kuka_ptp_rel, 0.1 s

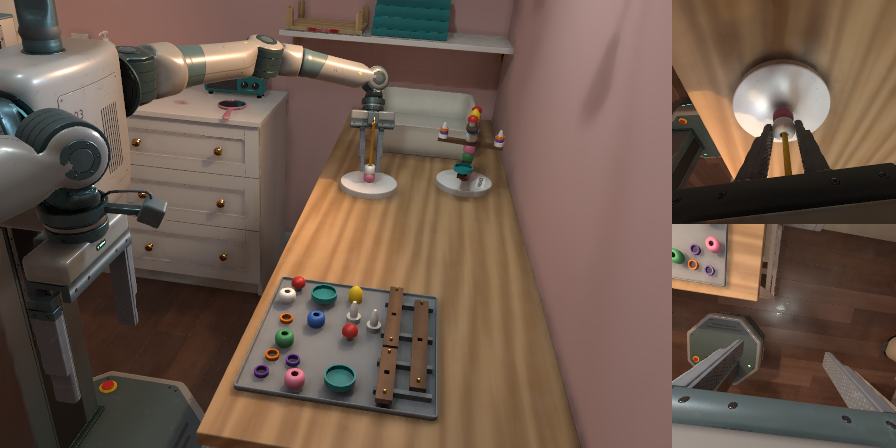R joints 101 86 -80 140 -74 102 -124, 343 -409 227, 0 0 -100, 0 -100 0, 128. L joints 87 68 -102 49 -56 84 -107, 575 661 66, 6 -42 -90, 99 13 0, 35. Torso joints 633. Base. Camera 685 -894 698, -11 88 -47, 99 16 5

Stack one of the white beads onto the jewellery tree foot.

L: PTP_REL {A1 0.23, A2 0.20, A3 -0.13, A4 0.77, A5 -0.50, A6 -0.36, A7 0.57}
L: GRIP(50.0)
